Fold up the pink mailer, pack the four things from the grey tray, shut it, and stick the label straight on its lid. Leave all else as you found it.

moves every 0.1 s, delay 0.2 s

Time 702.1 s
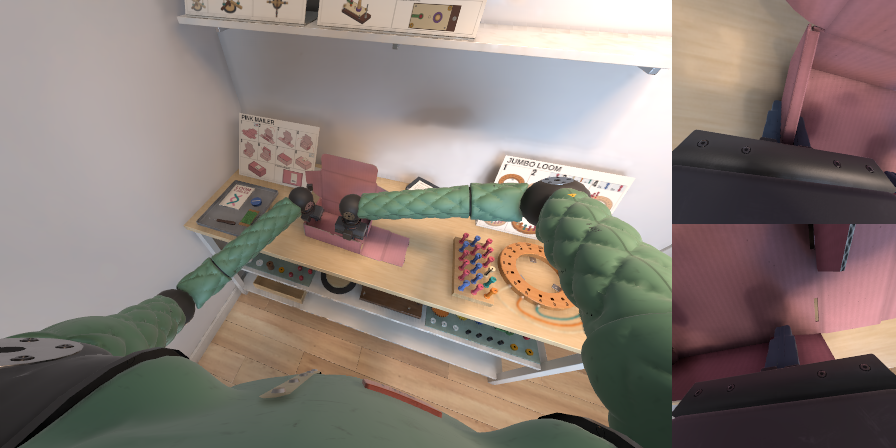C551 R512693388501600501593500464000e619589343 L475693423515591538593500464009e385656306 E508550

R503499500
R516499507
R533499514e515496493
R544499508e525493488
R547498497e531492484
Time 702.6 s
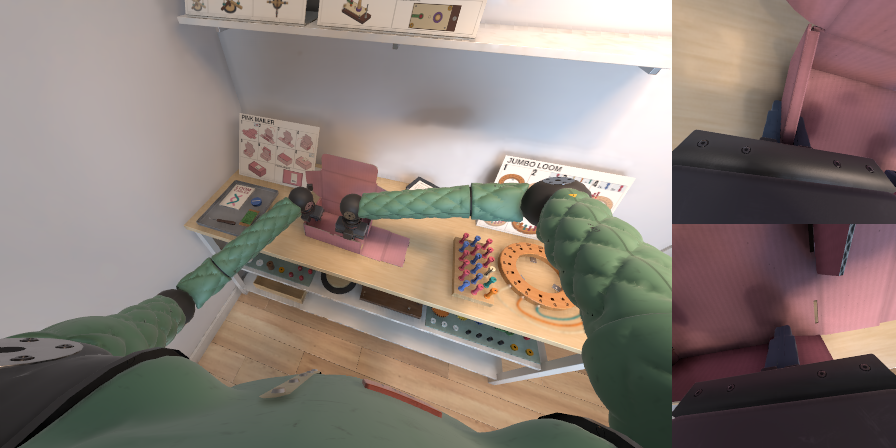C551 R514693389501600501594500465000e620589343 L475693423515591537593500464009e385656306 E508550

R550494492e535492480
R552488494e536489478
R555488494499500499500e535489477
R555491492e532490477
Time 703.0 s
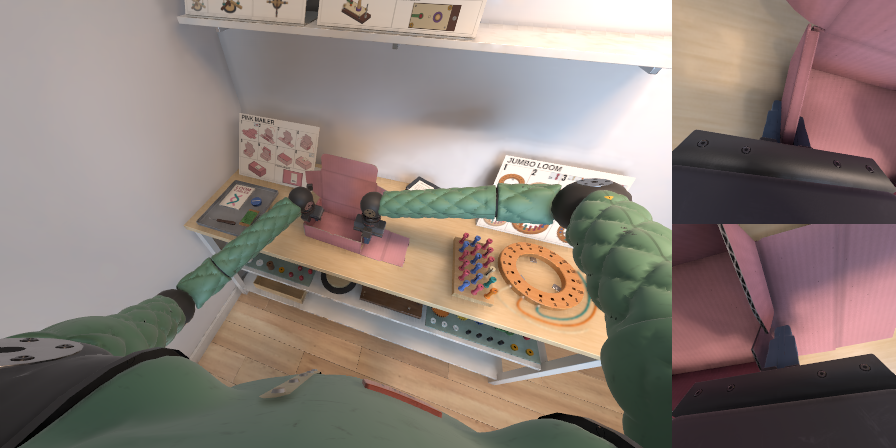C551 R532692390500600501593500465000e633584336 L474693423515591538593500464009e385656306 E508550

R554495491499500498500e530490477
R555496490499500497500e529489476
R555498489499500497500e527491476
R551498489499500497500e524492477
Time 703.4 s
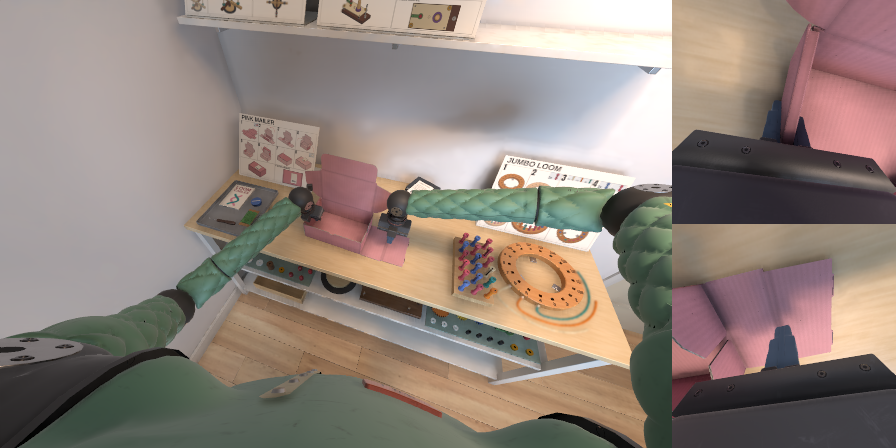C551 R554688388502600500593498465000e649579325 L474693423515591538593500464009e385656306 E508550

R534498492e514496486
hold
hold
hold
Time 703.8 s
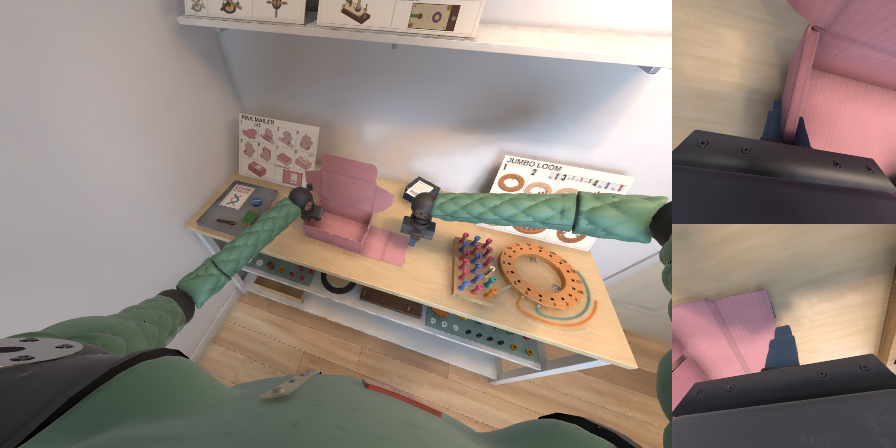C550 R574688384505600499593495465000e659575316 L474693423515591538593500464009e384656306 E508550

R499499500
hold
R499506497500501500500
R497519494499502500500
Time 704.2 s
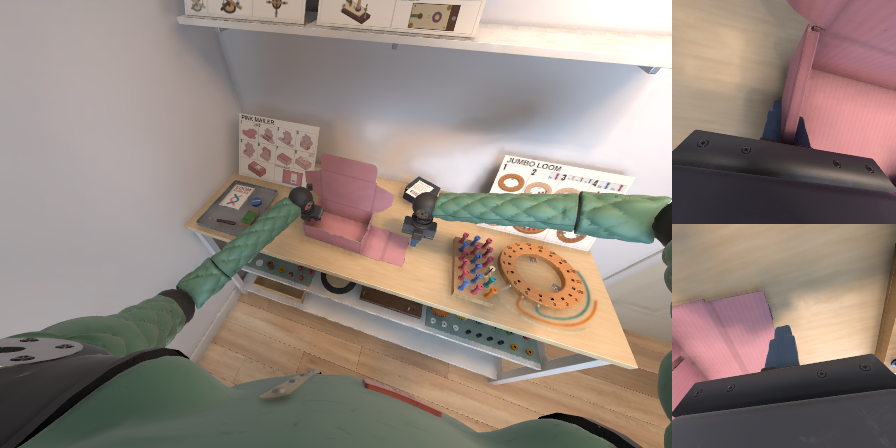C551 R574688384505600499593495465000e660574316 L474693423515591538593500464009e385656306 E508550

R497525493499502501500
R497519496
R497508500500501500500
R493503502
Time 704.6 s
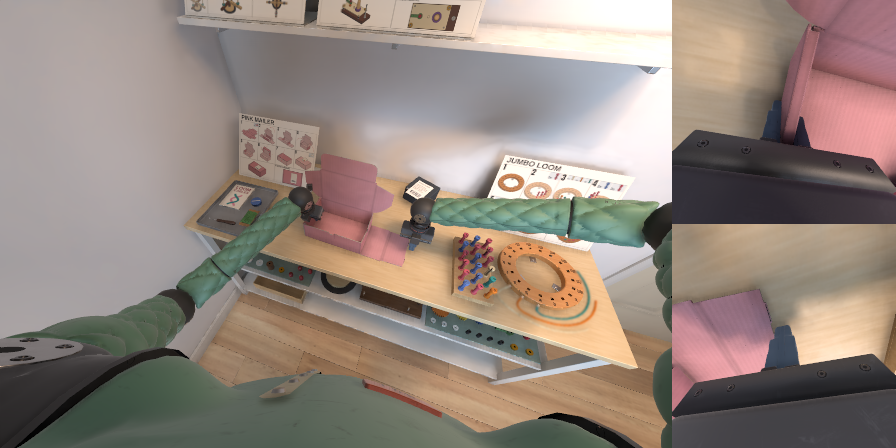C551 R573694383505600498593495463000e658579316 L474693423515592538593500464009e385656306 E508550

R491500503
R493499502
R496494501e496498505
R495487501502500500500e498494504
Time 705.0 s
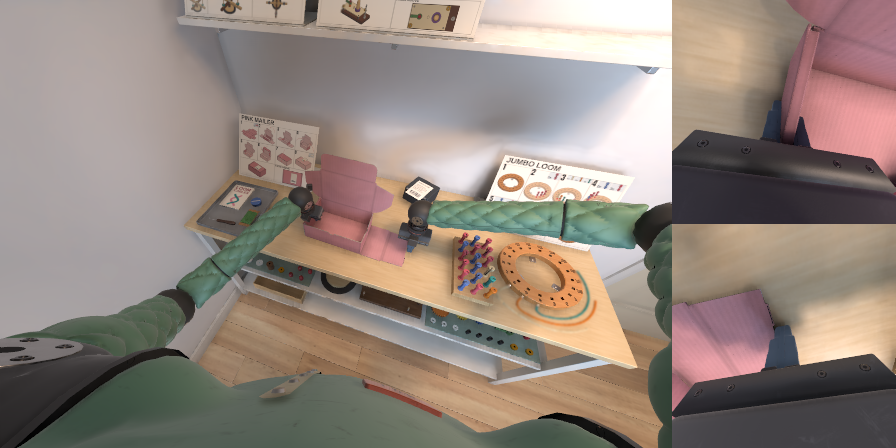C550 R572696384505600497592495462000e656580318 L474693423515592538593500464009e385656307 E508550

R493479502504500501500e501491502
R489475502506499503500
R485474504509499505500
R481476506513500508500
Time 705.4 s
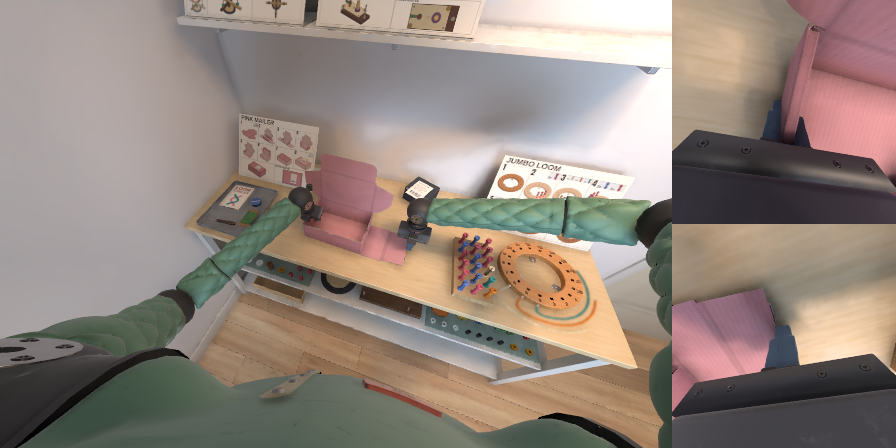C551 R571693384506600499592495462000e657578317 L474693423515592538593500464009e384656306 E508550

R479482506515501511513
R479489506516501513500
R479496506516501515533
R480500507515502515500
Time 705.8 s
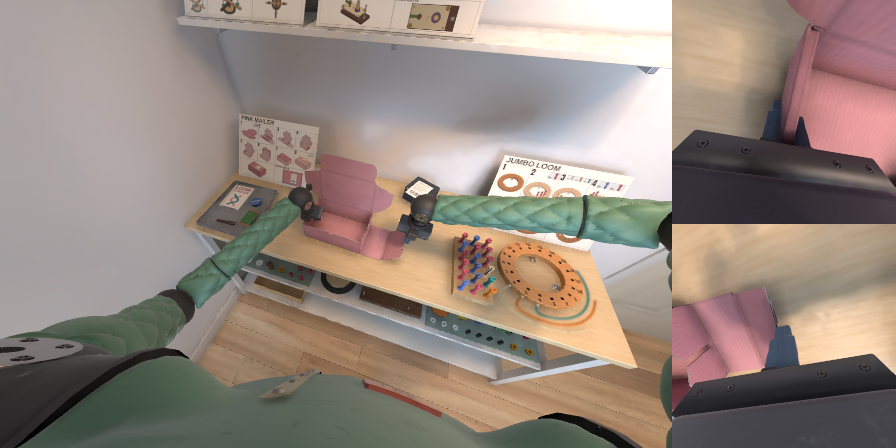C550 R566683386497599515592509462000e661576313 L474693424514591538593500464009e384656307 E508550

R482499506515502515522e507518482
R482497506515503514500e505520483
R481496506514503515514e503524483
R479496506514504515500e501528483
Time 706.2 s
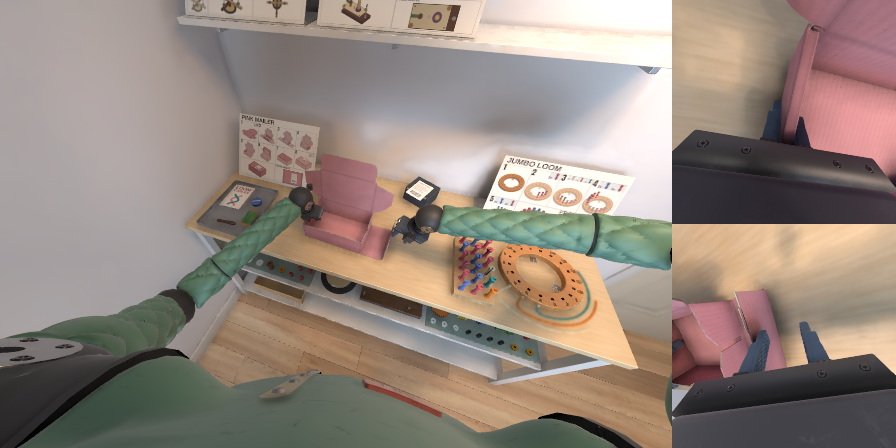C550 R559683389479591536587534464049e666582304 L474693423514591538593500464009e385656307 E508550

R477495507514504515507e497534483
R475494508513504515500e494538483
R473494510512503515500e490539486
R470493511510502514500e486537492
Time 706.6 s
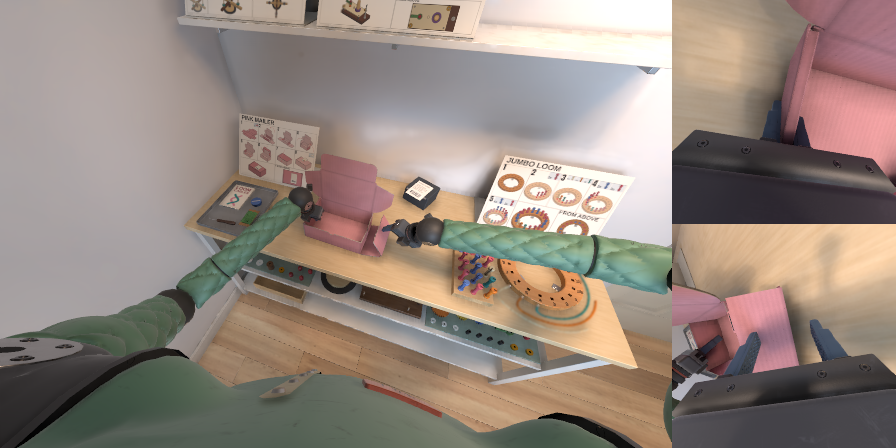C550 R551681392464577553575557468070e667593297 L474693423515592538593500464009e384656307 E508550

R470492511506501509500e484526504
R471492510502501502500
R473492510498500495496
R476494509496500490500
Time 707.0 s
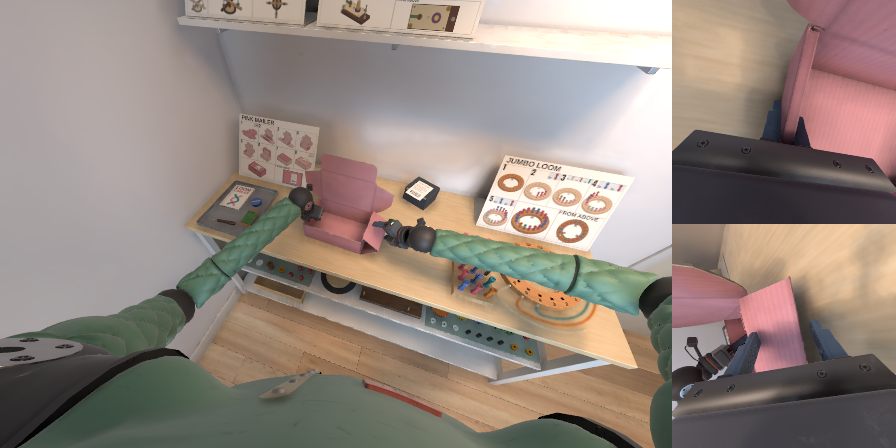C550 R540679397454562564562574474070e663607293 L474693423515592538593500464009e384656307 E508550

R478495509495500487495
R479496508494500486500e474486543
R484498506494500485497e474483542
R492501502494500484500
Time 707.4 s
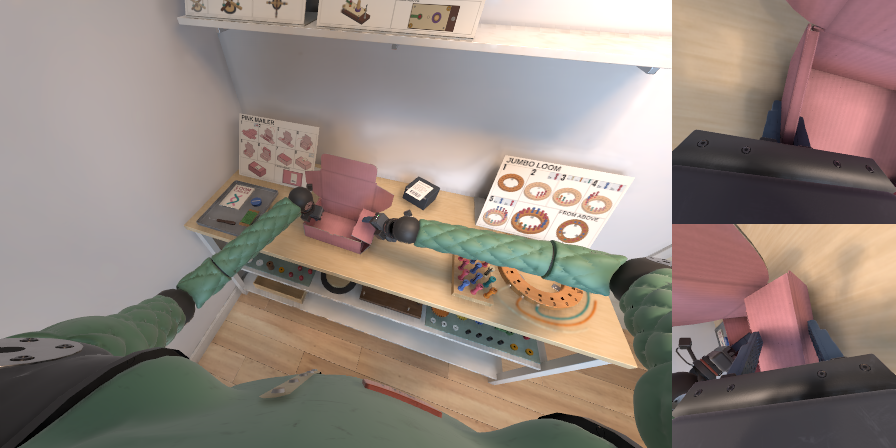C550 R530677401461569561570565471064e656605305 L474693423515591538593500464009e385656307 E508550

R497502500493500482496
R499504499492500482500
R500505499493500482496
R501507499493500482500e474488529
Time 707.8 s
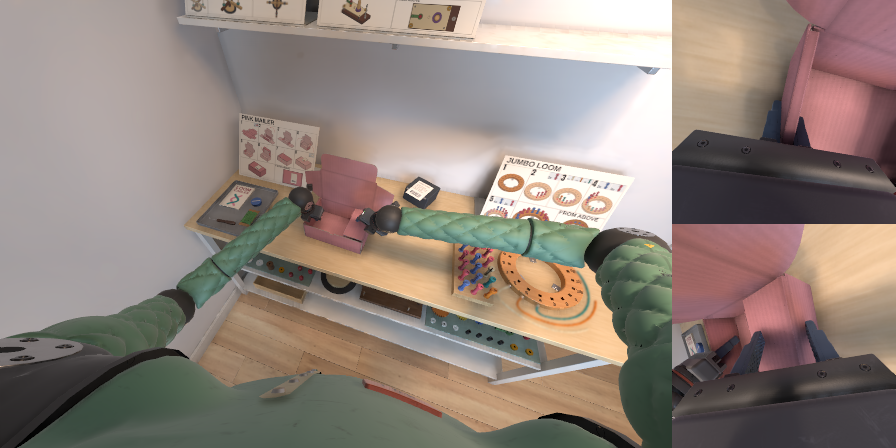C550 R526677402478581554582545466058e647599318 L474693423515591538593500464009e385656307 E508550

R501508499493500482496e472489529
R502508499492500483500e471491527
R502513498493500484495e472497522
R501517498495500487500e474502517
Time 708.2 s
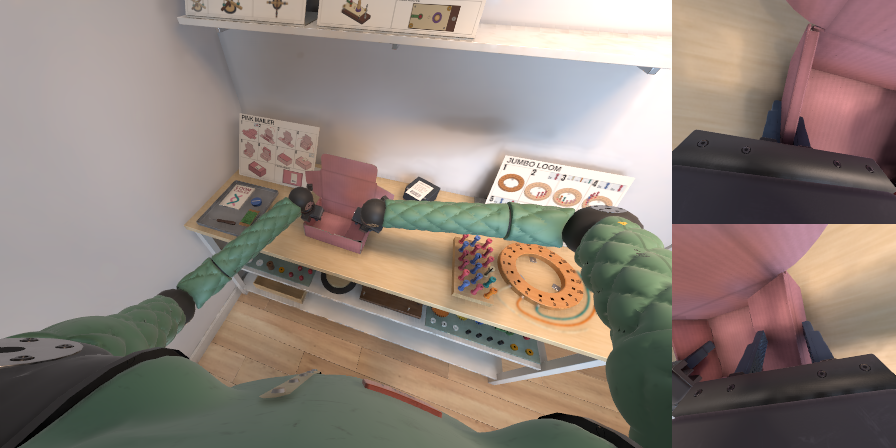C550 R526680402499589546591521463050e637594329 L474693423515591538593500464009e385656307 E508550

R503518498497500492488
R507514497498500496500
R507512496499500499487
R511510495
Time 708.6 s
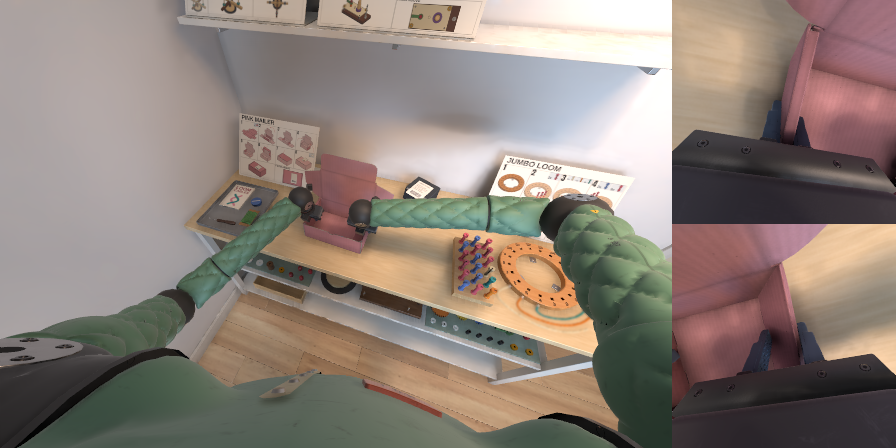C551 R527686402515591540593501462033e629594336 L474693423514591538593500464009e385656306 E508550

R508510496500500500490
R506507497500500500488
hold
R502503499500501500497
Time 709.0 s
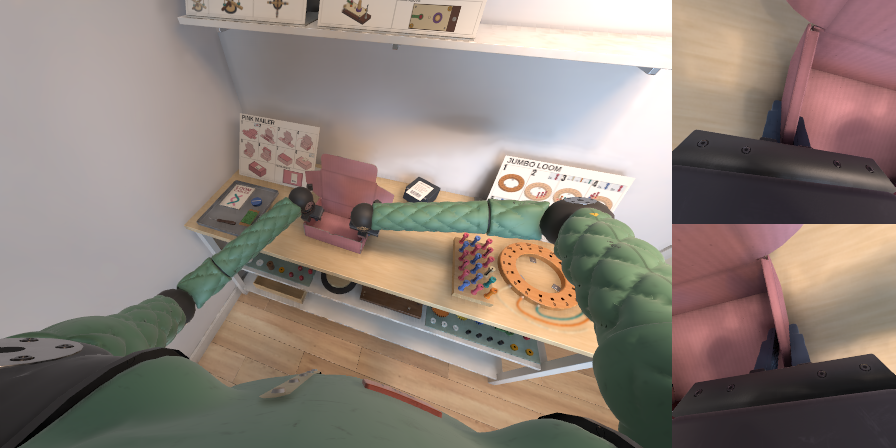C550 R530689401516591539593500463014e630595334 L474693423515592538593500464009e385656307 E508550

hold
hold
R502505499
R502510499
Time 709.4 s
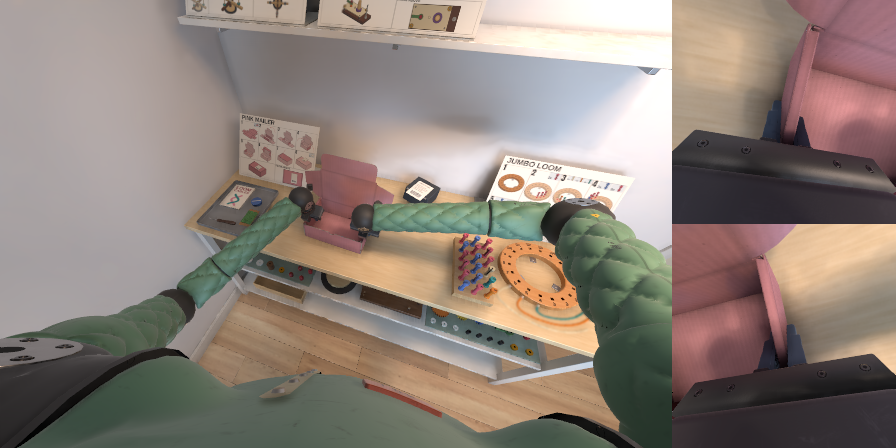C550 R530690400516591539593500462010e631596334 L474693423514592538593500464009e385656307 E508550

R502514499
R501517499e494507501
R501517499
R501520499
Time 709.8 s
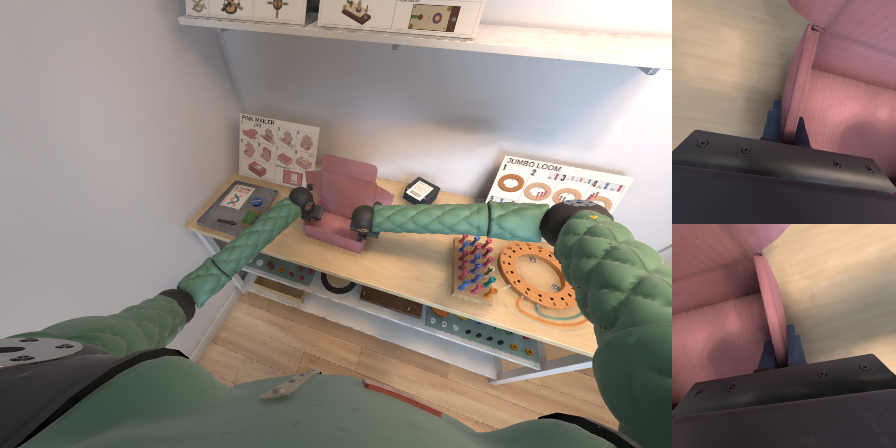C550 R530691401516590540593500462009e630597334 L474693424514592538593500464009e385656307 E508550

R502521499
R502519500501500500500
hold
hold
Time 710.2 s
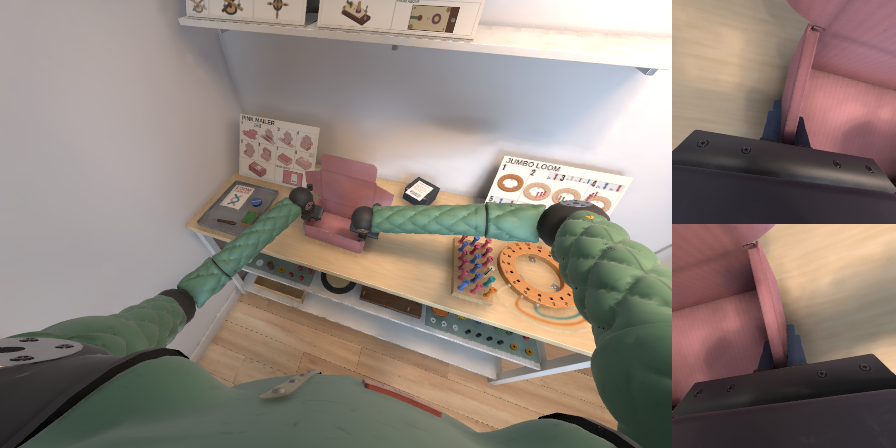C550 R530693401516591537593500462010e629597335 L474693424514591538593500464009e386656308 E508550

R502516501503500499530 L501506500502499499531
hold
hold
hold
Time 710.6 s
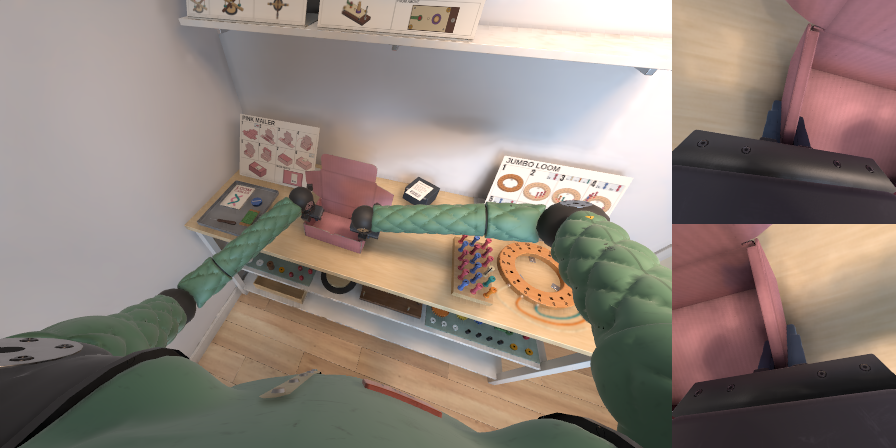C550 R530693401515592536593500462009e629597335 L474693425514592538593500464013e386656308 E508550

hold
hold
R503514502 L501505500
R504496502 L501485499503500500500
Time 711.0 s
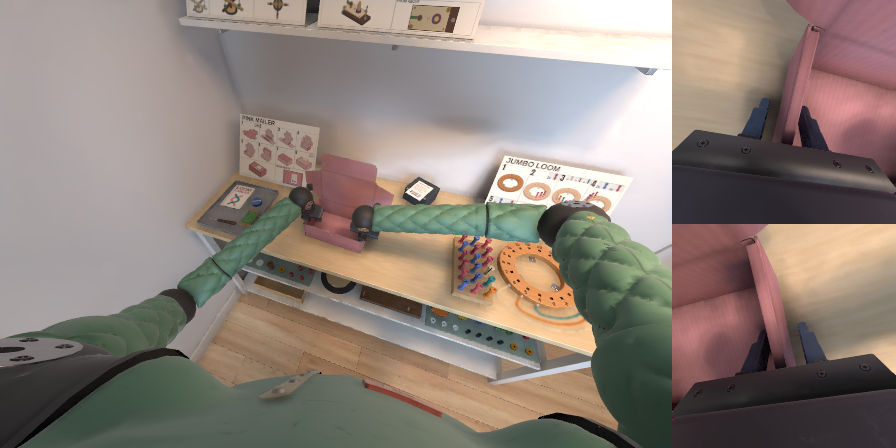C550 R530694401514592536593501463040e630597335 L474693424515591538593499464040e386656308 E508550

R504472502504501497504e504487503 L502459499503501500505
R502448502e508474506 L499439500
R501434499503499499503e510467506 L493434499500500500510
R508443494500492501500e520469497 L476457504497500501500
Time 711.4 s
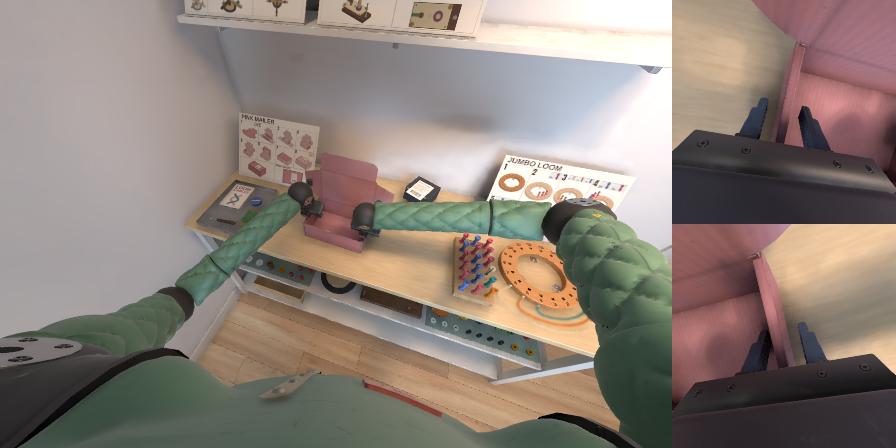C551 R531687400515592537593500462043e631595333 L475683423515591539593500463045e385655307 E508550

R518456492496482504496e532469486 L457484514495499502508
R526470492492474506500e539470478 L445506519493499502500
R529479492490471507500e539473474 L444509521493499502508
R531482492490469507500e536476473 L443509522493498503500
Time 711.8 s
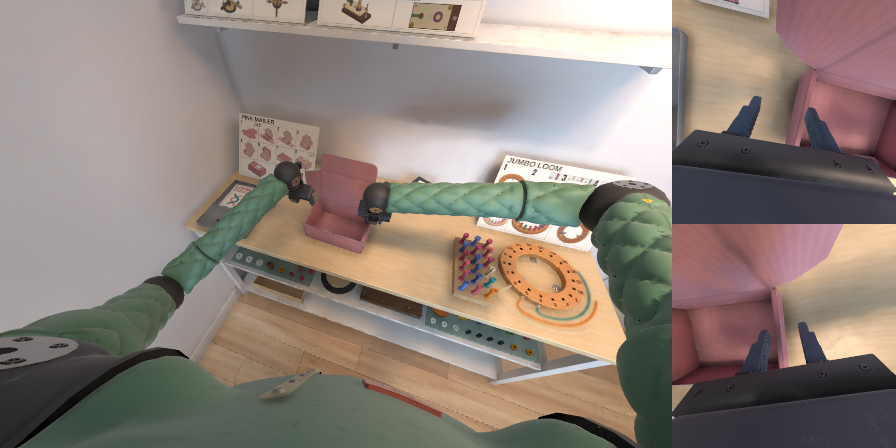C551 R535666398506593536598502478040e641582332 L463670427513593535593500464062e378649312 E508550

R531481491490468507497e532478474 L442508522493498503508
R528479494493468506500e523481480 L443508520493498503500
R524477499495467505500e517483485 L443507520493498503508
R518475506499466503500e509484493 L442507520494498503500
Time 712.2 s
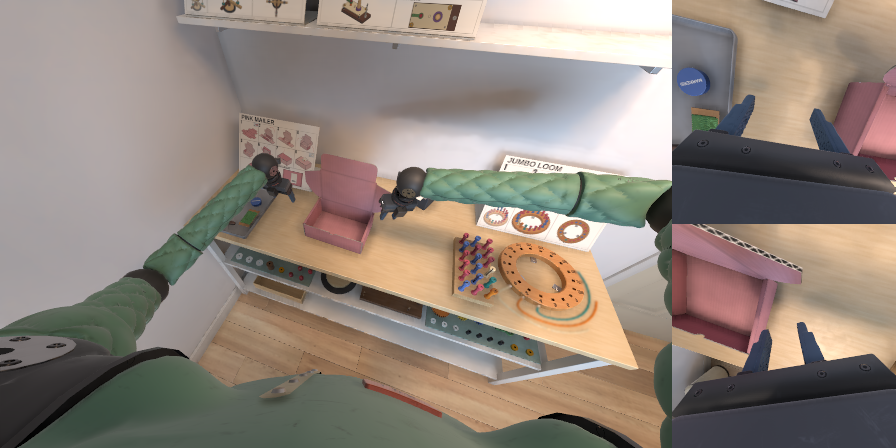C551 R547659395485597521597511521037e656570320 L439674435510596525594499466078e370642314 E508550

R512473513503467502500 L443507520494499502508
R508471518507467501500 L442508521493499503500
R505471520509468500500 L445507520493498503508
R503471521510468500500 L445507519493498503500
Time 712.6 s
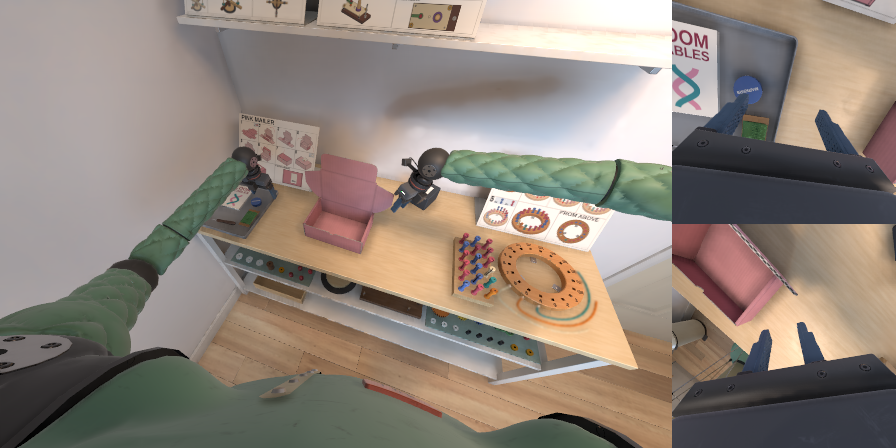C551 R554648399473596512576513563037e662563315 L415678444506599516595499468094e365635317 E508550

R503471521510469500500e493494509 L444507519494498503508
R502479515507478500500e493495509 L443506520494498503500
L446506519494499503500
R501499499 L462506513496499502500
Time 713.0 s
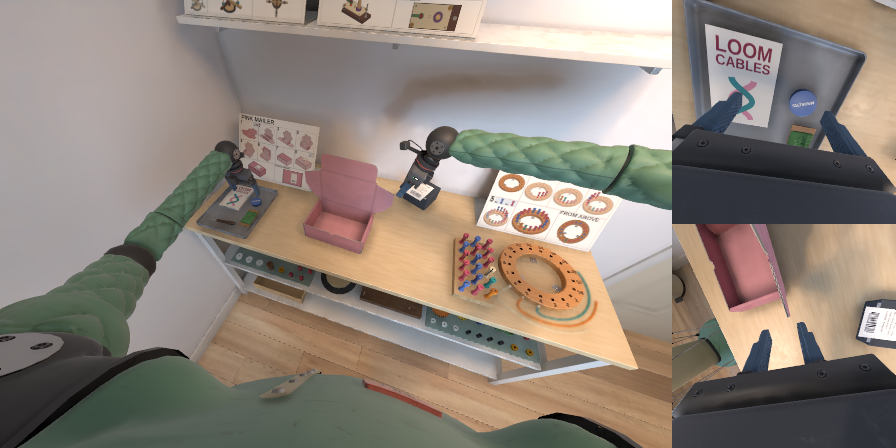C551 R555637407468594511541503591037e663559315 L392682453502600505596499471110e364628324 E508550

L484506505
L499505499500500501500
L502501498
hold
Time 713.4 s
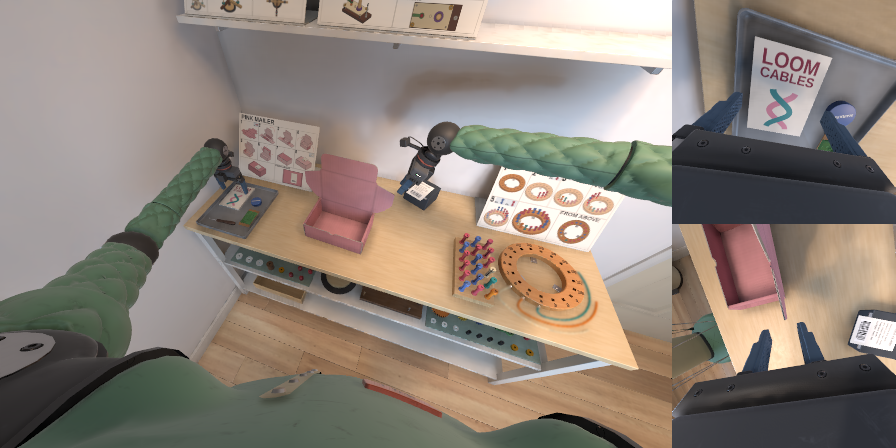C551 R555636408468594511538502593037e663558315 L379685457501600500596499472110e366623330 E508550

hold
hold
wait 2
R502499498
hold
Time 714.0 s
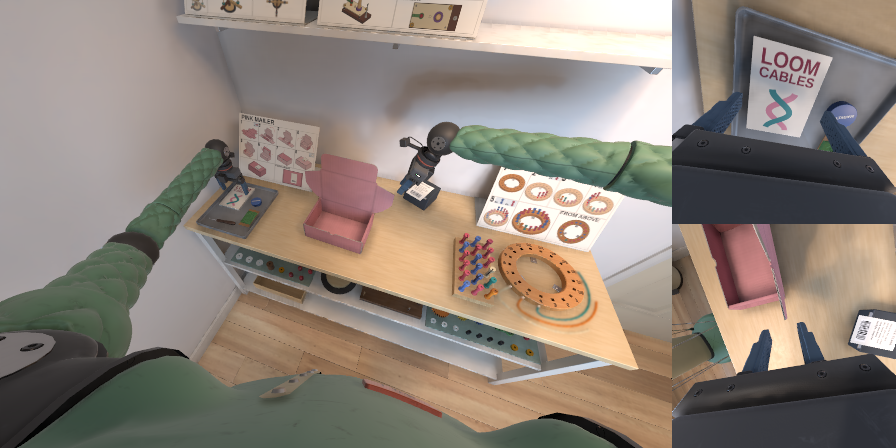C551 R555636408468594511538502592037e662558315 L379685457500600500596500471110e366623330 E508550

hold
hold
L499506499498500496500
L497513499497500492500
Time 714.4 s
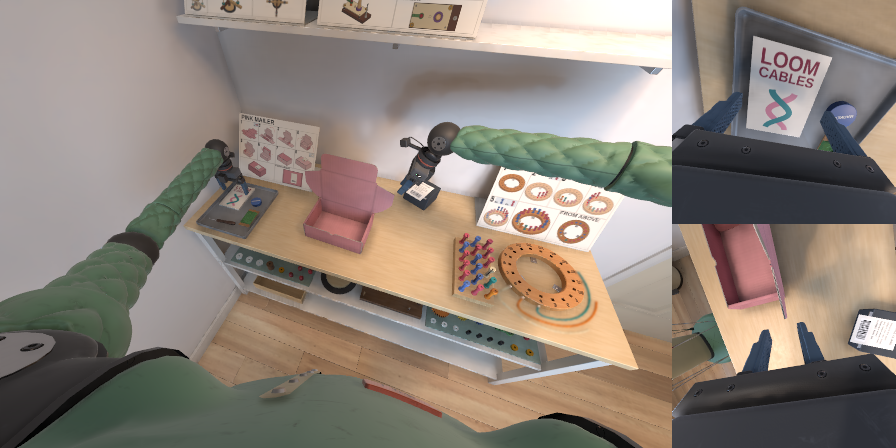C551 R555636408468594511538502592037e663558315 L379685457500600500596500471110e366623330 E508550

L498515499498500493500
L499510499
L501508498
L501507498
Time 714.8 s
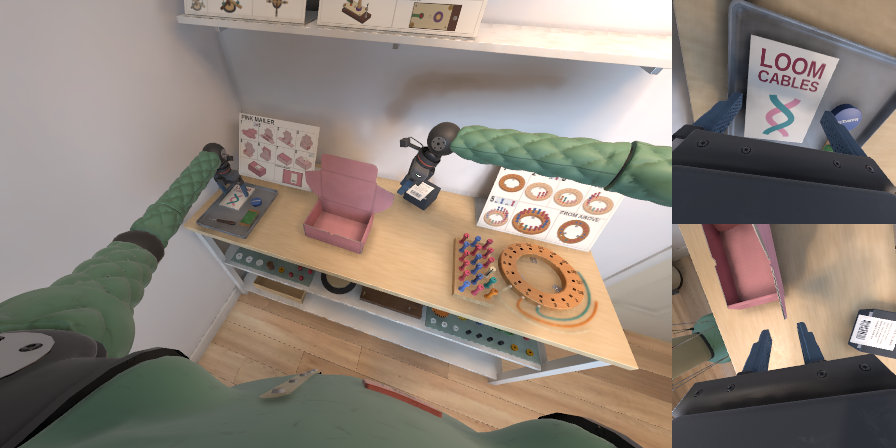C551 R555636408468594511538502592037e663558315 L378691457508600497595491471110e369624331 E508550

L503505497
L505501497500500501500
L505501498502500505500
L503503499503500508500
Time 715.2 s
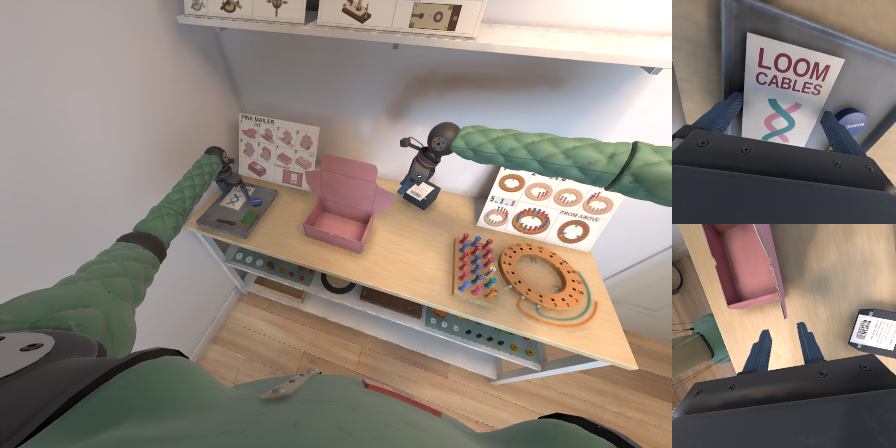C551 R555636408468594511538502592037e663558315 L378694457508600497595491471110e370625331 E508550

L501502498502500507500
hold
hold
hold
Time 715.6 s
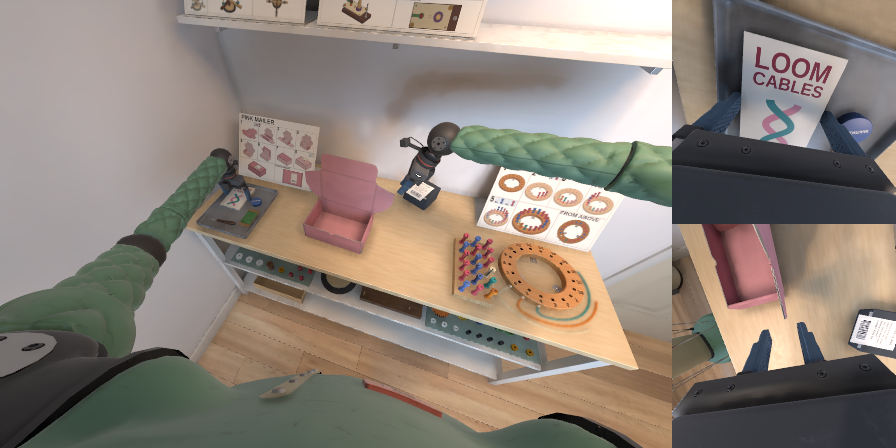C551 R555636408468594511538502592037e663558315 L379695457500600500596500471110e369626330 E508550

L501498499500500500481
hold
hold
hold
hold
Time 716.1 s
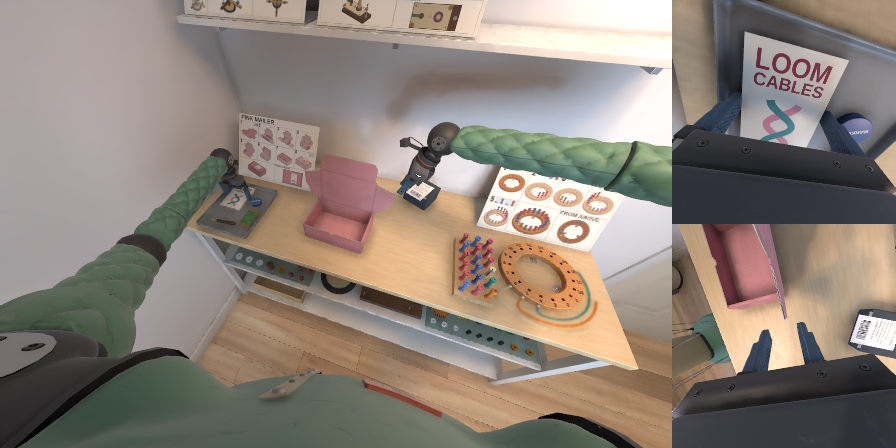C551 R555636408468594511538502592037e663558315 L379695457500600500596500471104e370626330 E508550

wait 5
L500498498
hold
hold
hold
L505479496500504500500
L513461492500510500500
L527454486501520500500e489491499
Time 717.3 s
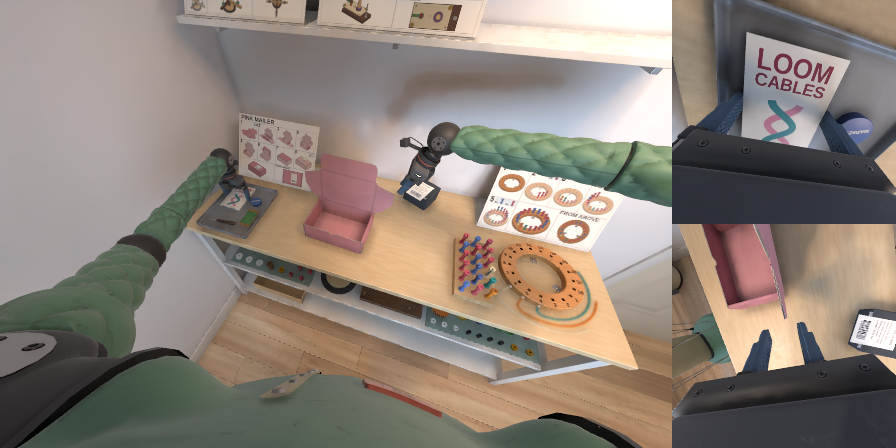C551 R555636408468594511538502592037e662558315 L379695457500600499596500471104e369626330 E508550

L541463479500529500500
L547471477500535500500
L546480478499535499500
L543486479499536499500
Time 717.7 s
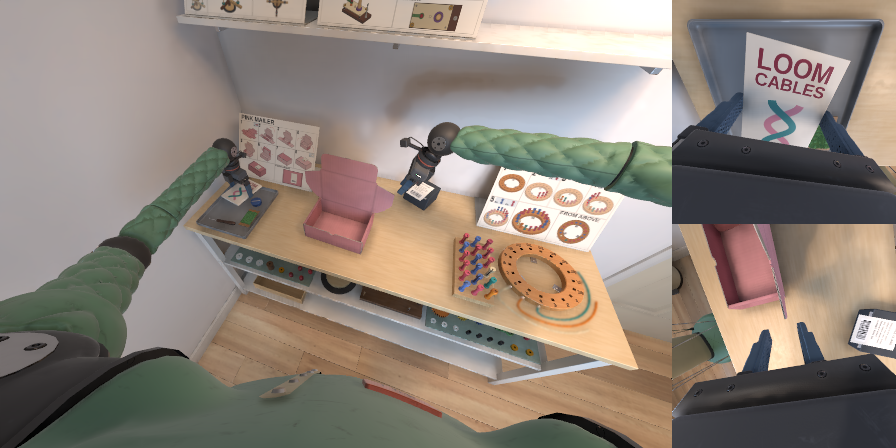C551 R555636408468594511538502592037e663558315 L392679451499600501582501442104e363624327 E508550

L541488480500536500500
L541489480500536500500
L542489480500536500500
L542488479499536500500
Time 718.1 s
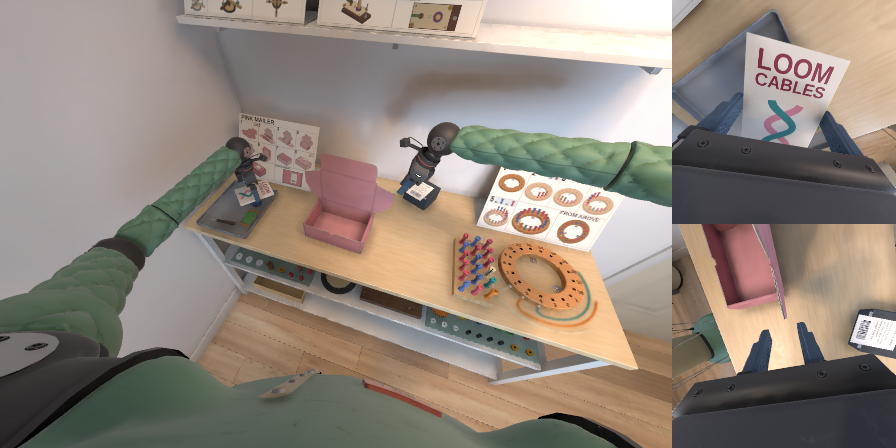C551 R555636408468594511538502592037e662558315 L409674443499600501543501410104e360623325 E508550

L542489479499536500500
L545489479500535499500
L550490478500532499500
L555492477500523500500
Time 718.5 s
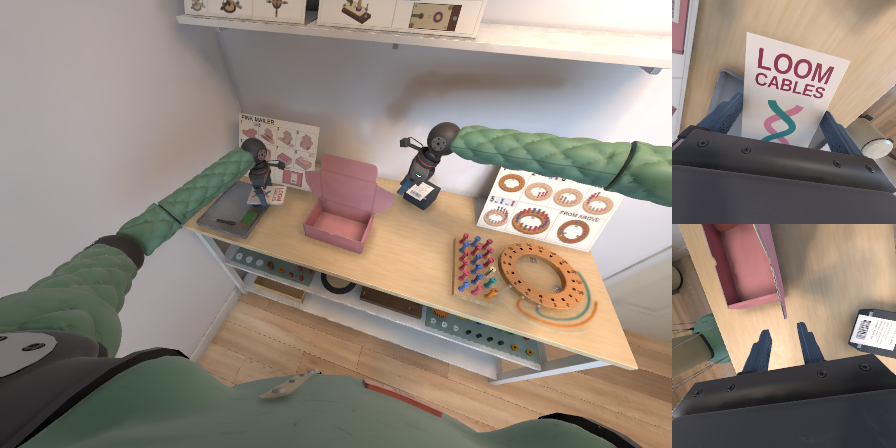C551 R555636408468594511538502592037e662558315 L426671435499600500492500400104e360621326 E508550

L560495476500514500500
L562497477
L562497478
L560498478
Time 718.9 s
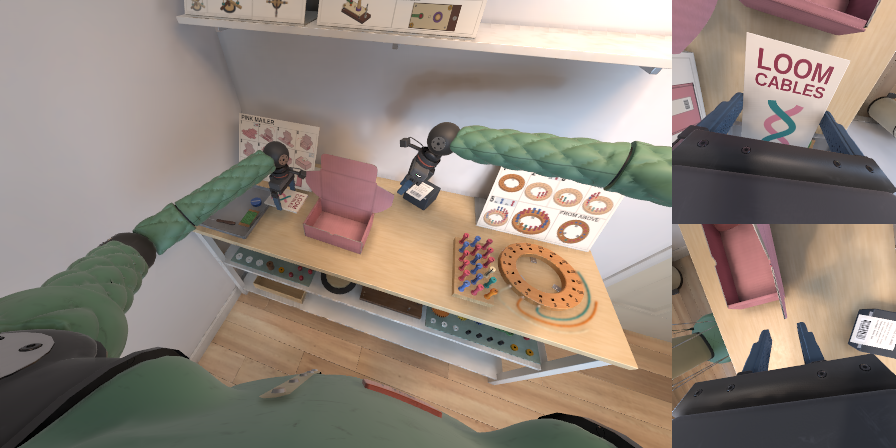C551 R555636408468594511538502592037e662558315 L449669426500600501464500407104e365623329 E508550

L561498477
L561498477
L560498477
L560501478
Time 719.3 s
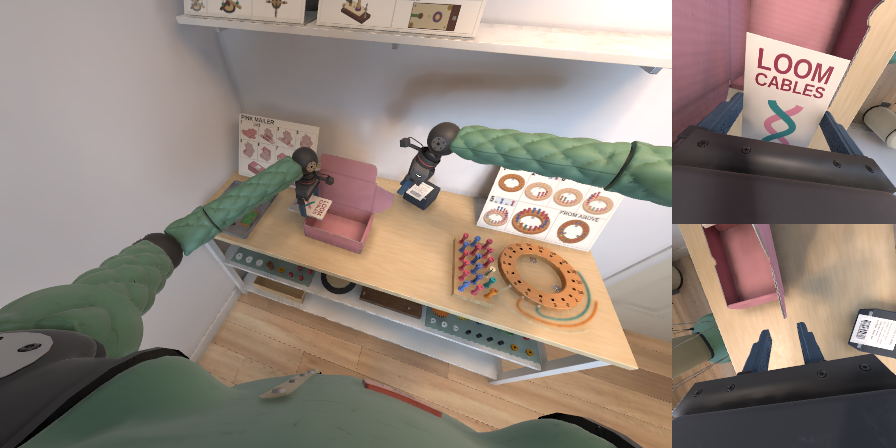C551 R555636408468594511538502592037e662558315 L474669417500600501464500407104e377629334 E508550

L556507479
R499499499 L539523485
L521541491
L506552496
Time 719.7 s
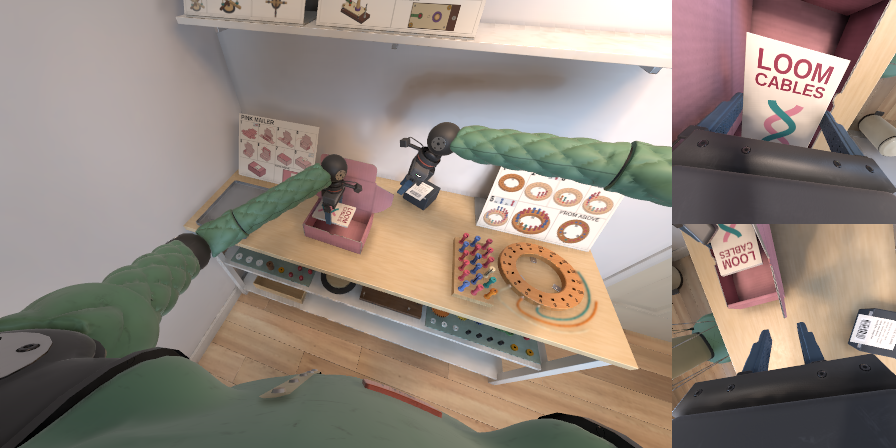C551 R555636408468594511538502592037e662558315 L498671409499600500464500407104e393635338 E508550

L500552498
L498537499
L499522499
L499507500
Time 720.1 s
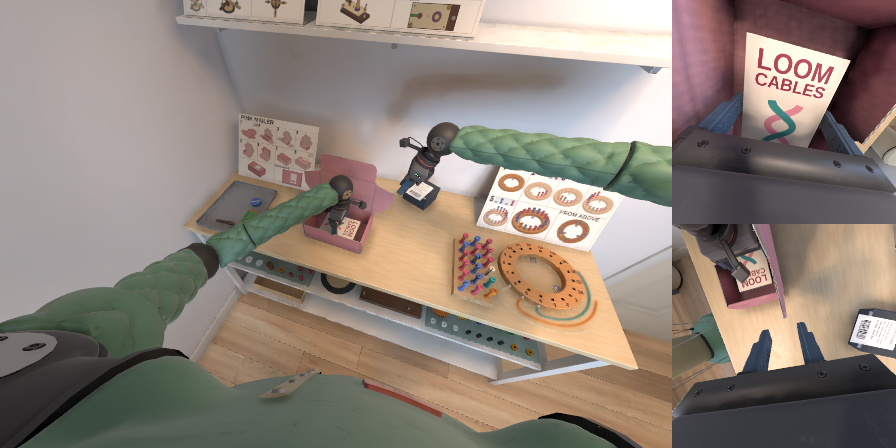C551 R555636408468594511538502592037e661558315 L501692407500600500464500407104e398641334 E508550

hold
hold
hold
hold
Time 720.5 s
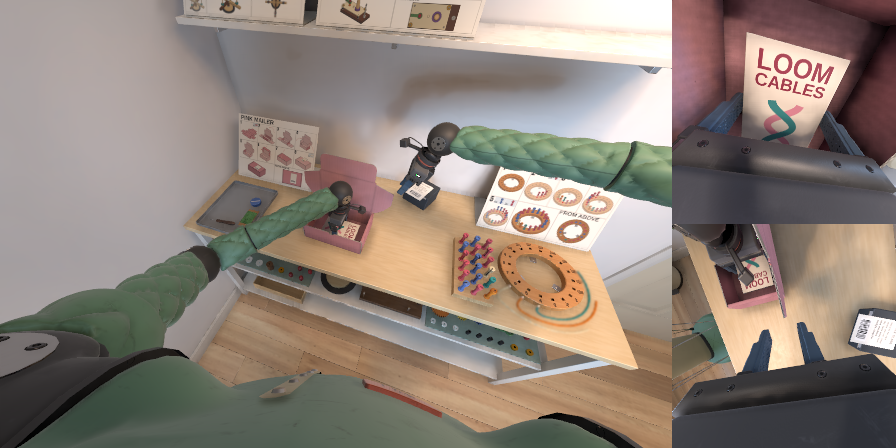C551 R555636408468594511538502592037e661558315 L501695407500600500464500407104e398643333 E508550

hold
L498499500
hold
L498499500
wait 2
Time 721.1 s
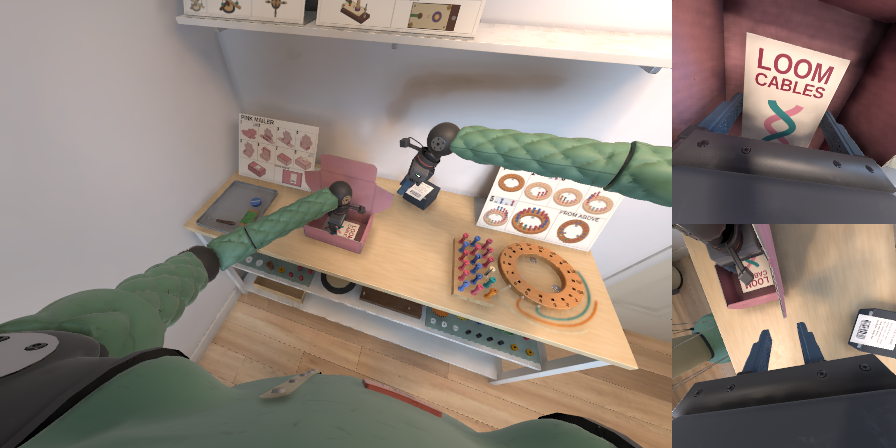C551 R555636408468594511538502592037e662558315 L501696408500600500464500407104e398642333 E508550

L499498499
L499498499500500500510
hold
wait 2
L496489500
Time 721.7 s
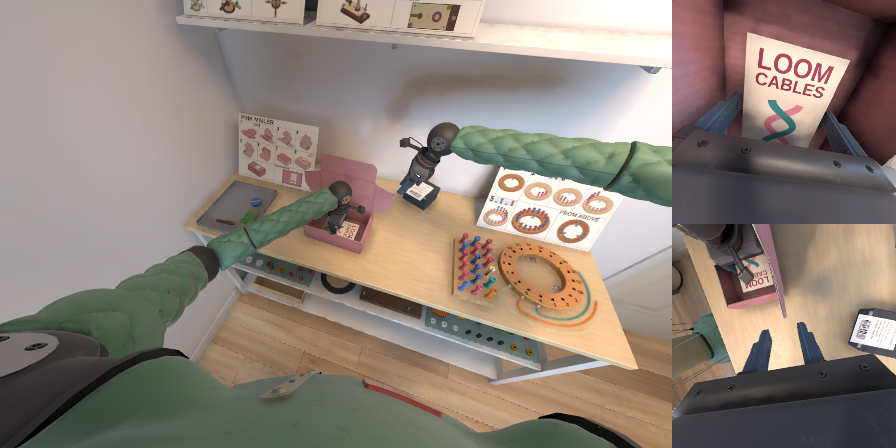C551 R555636408468594511538502592037e662558315 L501696408500600500464500407110e398642333 E508550

L491468502
L484449506500501500500
L475441509
L464450512500505500500
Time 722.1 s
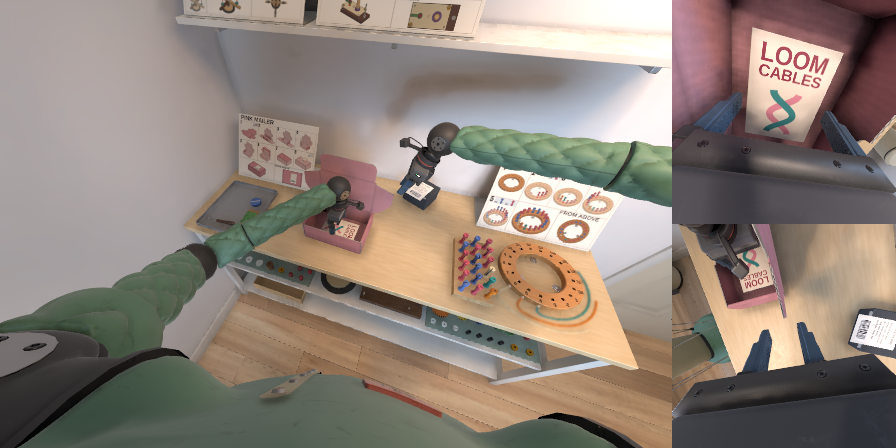C551 R555636408468594511538502592037e661558315 L499688408500600501464500407110e397641333 E508550

L450466516500512500500
L442484518499517500500
L436493519499520500500
L435497518500522499497
